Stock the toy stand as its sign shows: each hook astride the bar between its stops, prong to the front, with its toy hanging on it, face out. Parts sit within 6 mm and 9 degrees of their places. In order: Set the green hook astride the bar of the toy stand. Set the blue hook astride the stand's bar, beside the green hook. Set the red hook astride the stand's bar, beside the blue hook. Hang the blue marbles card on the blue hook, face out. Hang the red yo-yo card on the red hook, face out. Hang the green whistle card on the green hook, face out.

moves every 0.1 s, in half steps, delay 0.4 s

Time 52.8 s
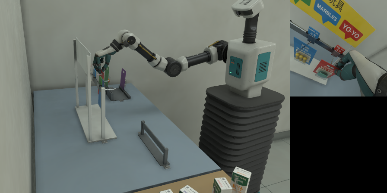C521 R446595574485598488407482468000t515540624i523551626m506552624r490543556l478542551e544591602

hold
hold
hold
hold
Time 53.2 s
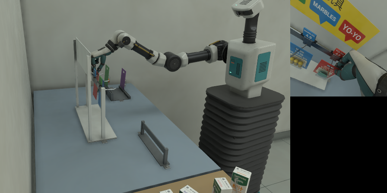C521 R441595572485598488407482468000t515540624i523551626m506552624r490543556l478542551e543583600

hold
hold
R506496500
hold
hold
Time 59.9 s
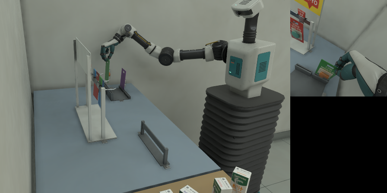C521 R446595646491597478409483462000t515541624i524553625m506552626r490541558l479541553e542587652

R531496384r500502499l500500499
R533498384
R533498384
R535498382
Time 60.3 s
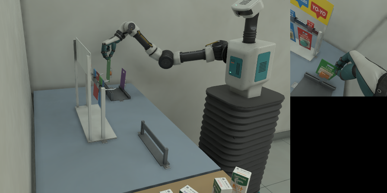C521 R450590628492597479409484462000t515541624i523553625m506552626r490542557l478542552e541592644

R535498384
R537500384
R537502386
R539502388
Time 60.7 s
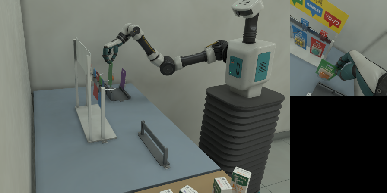C521 R456590605492597479409484462000t515541624i523553625m506552626r490543556l478542551e542599630

R539500388
R539498386498500502500
R539500386
R539502386
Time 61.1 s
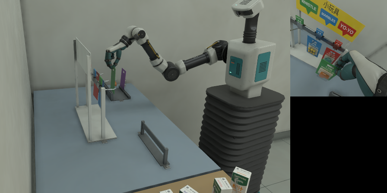C521 R462591582492597479409485462000t515541624i523553625m506552626r490543556l478542551e545602612

R537502386498500502500
R537500386
R533502390
R525502402500500504500
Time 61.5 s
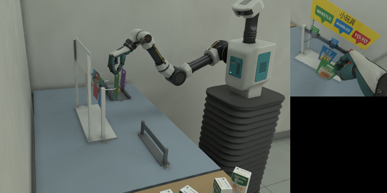C521 R468592562492597478409484462000t515541624i523553625m506552626r490543556l478542551e551603595

R513504420
R505502442498502504500
R498502466
hold
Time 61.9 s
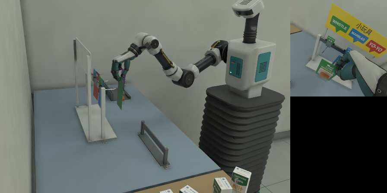C521 R476593537491597477409483462000t515541624i523553625m506552626r490543556l478542551e560600580

R502496496t500515494i499494498m499491495
hold
hold
R490496496500496504500
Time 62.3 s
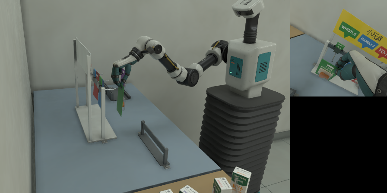C521 R477594524489597477409481463000t515541624i523553625m506552626r490543556l478542551e563596574

R476496490500492508500
R470498488500492506500
R472500488
R470498486
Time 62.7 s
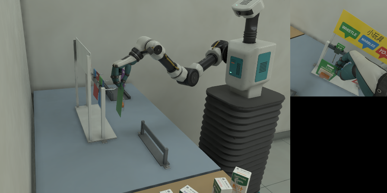C521 R476594524489597476409481463000t515541624i524553625m507551625r490543556l478542551e563596574

R468500484
R468498484
R474498488
R484498492
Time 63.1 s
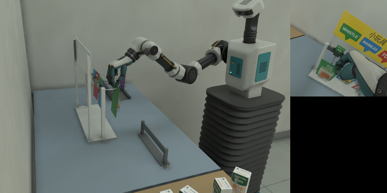C521 R471594522487596476411478459000t515541624i524553625m507551625r490543556l478542551e560592575

R494500498
hold
hold
hold
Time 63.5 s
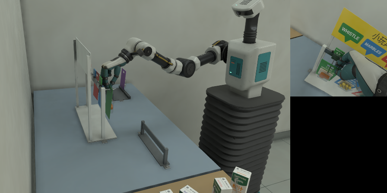C521 R464595519487596476411478459000t515541624i524553625m507551625r490543556l478542551e557583576

Rt500508498i499497499m499495498
Rt500499500i500499500m500499500
Rt500498500i500502500m500502500
R504496498t500496500i500504500m500504500
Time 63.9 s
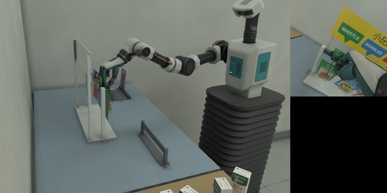C521 R463595518487596476411478459000t515541624i524553625m507551625r490543556l478542551e557582576

Rt500490500i501513501m500514500r500499502l500499501
Rt500479500i500517500m500522499r500496504l501498505
Rt500483500i500517500m500516500r500499505l500499504
Rm500522501r500499503l501498504
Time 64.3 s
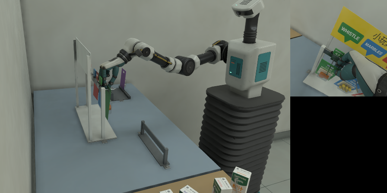C521 R463595519487596476411478459000t515538624i524554626m507552626r490543556l478542551e557582576

Ri500507500m500522502r500501504l501499504
Ri500505499m500524502l501499504
Ri500505499m500526503r500500503
Rm500527503r500500502
